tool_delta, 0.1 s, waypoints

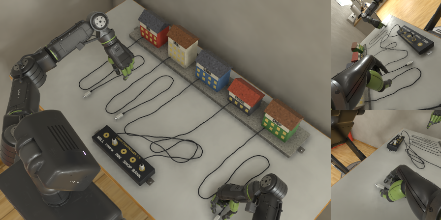R 163 1307 479, -26 90 -35, -80 1 61, 11, tips 15 28 124, 15 66 126, 7 43 74, -10 40 66, -22 39 59. L -176 1195 971, 2 100 2, -71 0 70, 10, tips 15 -29 124, 15 -65 126, 6 -43 74, -10 -40 66, -22 -39 60. Base. Camera 1337, -1 83 56, 100 1 0

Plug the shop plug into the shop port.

R498501512500500501501t500500501i500500500m500500499r500501499l500500500 L501500500500499500501t500500500i500499500m500500500r500500500l500500500 B500500500
